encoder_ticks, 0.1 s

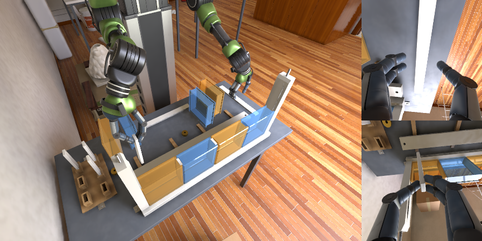R joints 8 -11 109 -37 -76 -89, 465 -330 259, 34 3 -94, -1 100 3, 4, tips 0 -9 144, 12 11 146, -12 12 146. L joints 3 -12 75 -42 -67 -75, 327 298 49, 0 -4 -100, -1 100 -4, 62, tips 0 40 146, 12 -39 146, -12 -39 147. Torso joints 835. Base. Camera 834 -374 706, -58 34 -74, 53 85 -3
2142,1925,3284,1632,1188,1035,4,0,-9,144,12,11,146,-12,12,146,2086,1909,2907,1574,1281,1194,62,0,40,146,12,-39,146,-12,-39,147,835,0,0,2048

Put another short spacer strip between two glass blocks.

1999,1946,3311,1603,1064,1112,0,0,17,129,12,-11,135,-12,-9,136,2087,1909,2907,1574,1281,1194,63,0,40,146,12,-40,146,-12,-39,147,835,0,0,2048
